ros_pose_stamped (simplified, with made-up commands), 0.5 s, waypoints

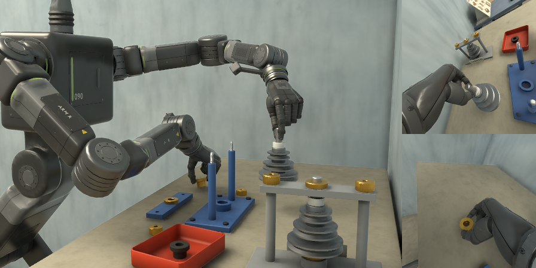R 334 192 835, -26 29 -92, 68 73 4, 19, tips 15 23 124, 15 69 125, 7 45 63, -10 43 56, -22 42 51. L 586 66 998, 4 -8 -100, -49 87 -9, 1, tips 17 -37 124, 16 -60 125, 7 -45 63, -10 -43 56, -22 -42 51. Base. Camera 781 -1010 1168, -34 93 -15, 94 35 -1
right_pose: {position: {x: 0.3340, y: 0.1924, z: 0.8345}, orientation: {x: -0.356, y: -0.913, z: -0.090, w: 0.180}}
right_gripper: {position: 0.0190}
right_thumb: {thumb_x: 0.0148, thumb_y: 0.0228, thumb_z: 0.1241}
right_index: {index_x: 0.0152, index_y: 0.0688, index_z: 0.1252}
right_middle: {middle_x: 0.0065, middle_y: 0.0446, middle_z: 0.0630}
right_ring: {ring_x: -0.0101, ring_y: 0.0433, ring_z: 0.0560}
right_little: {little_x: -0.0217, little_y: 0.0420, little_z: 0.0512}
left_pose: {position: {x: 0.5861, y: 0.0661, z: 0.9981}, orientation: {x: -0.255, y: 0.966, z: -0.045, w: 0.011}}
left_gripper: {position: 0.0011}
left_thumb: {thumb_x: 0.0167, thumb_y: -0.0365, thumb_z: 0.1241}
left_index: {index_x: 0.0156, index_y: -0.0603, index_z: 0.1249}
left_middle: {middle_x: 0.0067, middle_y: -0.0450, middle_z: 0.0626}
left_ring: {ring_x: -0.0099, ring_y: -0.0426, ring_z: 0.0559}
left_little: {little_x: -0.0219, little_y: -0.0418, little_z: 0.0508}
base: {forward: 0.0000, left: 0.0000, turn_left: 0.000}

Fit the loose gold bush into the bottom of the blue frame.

right_pose: {position: {x: 0.3396, y: 0.1873, z: 0.8335}, orientation: {x: -0.349, y: -0.875, z: -0.138, w: 0.306}}
right_gripper: {position: 0.0040}
right_thumb: {thumb_x: 0.0171, thumb_y: 0.0406, thumb_z: 0.1201}
right_index: {index_x: 0.0173, index_y: 0.0529, index_z: 0.1213}
right_middle: {middle_x: 0.0066, middle_y: 0.0447, middle_z: 0.0629}
right_ring: {ring_x: -0.0102, ring_y: 0.0436, ring_z: 0.0557}
right_little: {little_x: -0.0213, little_y: 0.0420, little_z: 0.0512}
left_pose: {position: {x: 0.5858, y: 0.0661, z: 1.0040}, orientation: {x: -0.256, y: 0.966, z: -0.046, w: 0.011}}
left_gripper: {position: 0.0000}
left_thumb: {thumb_x: 0.0222, thumb_y: -0.0777, thumb_z: 0.0992}
left_index: {index_x: 0.0248, index_y: -0.0205, index_z: 0.0999}
left_middle: {middle_x: 0.0066, middle_y: -0.0450, middle_z: 0.0625}
left_ring: {ring_x: -0.0100, ring_y: -0.0428, ring_z: 0.0557}
left_little: {little_x: -0.0215, little_y: -0.0418, little_z: 0.0507}
